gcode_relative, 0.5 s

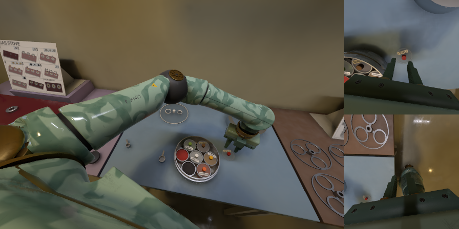R 344 -403 182, -1 0 -100, -82 -57 1, 25. L 476 -68 69, -1 2 -100, 0 -100 -2, 32. Base. Camera 128 39 554, 59 34 -73, 50 -87 0

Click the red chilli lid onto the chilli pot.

T2 G91 G1 X5.1 Y-6.5 Z-18.7 A0.1 B0.2 C0.0 S31.6
